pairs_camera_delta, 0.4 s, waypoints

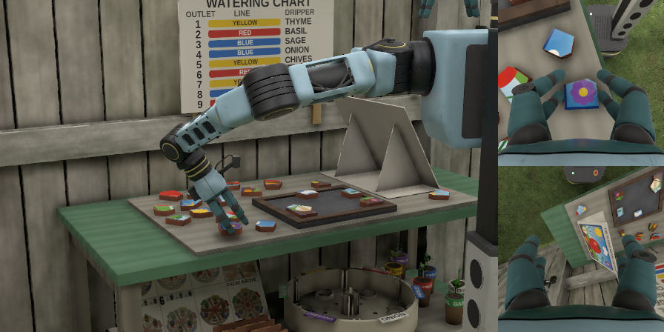R 512 -394 1818, 1 97 23, -99 4 -12, 112, tips 19 -66 131, 19 66 131, -19 66 131, -19 -66 131. L -32 123 1620, 55 79 28, 16 23 -96, 43, tips 19 30 131, 19 -29 131, -19 -34 131, -19 34 131. Base. Camera 545, -1 -97 -23

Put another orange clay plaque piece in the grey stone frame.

R: position x=+0 y=+0 z=+0 | L: position x=+60 y=-44 z=+57 rotation rx=+0.1 ry=+15.3 rz=+3.7 grip=+2 thumb thumb_x=+0 thumb_y=+0 thumb_z=+0 index index_x=+0 index_y=-1 index_z=+0 middle middle_x=+0 middle_y=+7 middle_z=-1 ring ring_x=+0 ring_y=-7 ring_z=-1 | base forward=+0 left=+0 turn_left=+0.0
